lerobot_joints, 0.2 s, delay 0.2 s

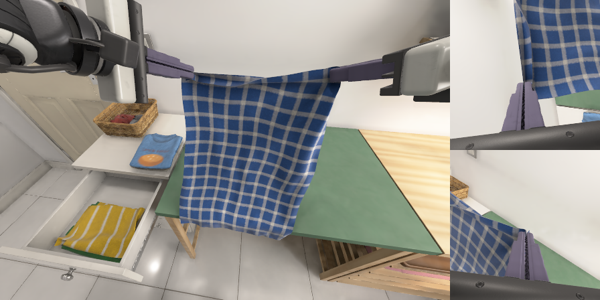R joints 92 74 -55 139 -112 74 45, 479 -220 1219, 87 23 -44, 32 -94 15, 2. L joints 91 51 -62 128 -119 68 -29, 521 84 1208, 77 -45 -44, -47 7 -88, 2. Torso joints 369. Base. Head 0 45. Camera 153 0 1340, 70 0 -71, 0 -100 0
{"right_j1.pos": 92.5, "right_j2.pos": 73.6, "right_j3.pos": -55.2, "right_j4.pos": 139.3, "right_j5.pos": -111.6, "right_j6.pos": 73.8, "right_j7.pos": 44.6, "right_grip.pos": 2, "left_j1.pos": 91.3, "left_j2.pos": 51.2, "left_j3.pos": -62.5, "left_j4.pos": 128.4, "left_j5.pos": -119.0, "left_j6.pos": 68.4, "left_j7.pos": -29.0, "left_grip.pos": 1, "t1.pos": 369.0, "forward.pos": 0.0, "left.pos": 0.0, "turn_left.pos": 0.0, "pan.pos": 0.1, "tilt.pos": 45.1}

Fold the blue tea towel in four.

{"right_j1.pos": 92.5, "right_j2.pos": 73.6, "right_j3.pos": -55.2, "right_j4.pos": 139.4, "right_j5.pos": -111.6, "right_j6.pos": 73.9, "right_j7.pos": 44.7, "right_grip.pos": 0, "left_j1.pos": 91.3, "left_j2.pos": 51.3, "left_j3.pos": -62.5, "left_j4.pos": 128.6, "left_j5.pos": -119.2, "left_j6.pos": 68.5, "left_j7.pos": -28.9, "left_grip.pos": 0, "t1.pos": 369.1, "forward.pos": -1.5, "left.pos": 0.0, "turn_left.pos": 0.0, "pan.pos": 0.1, "tilt.pos": 45.0}
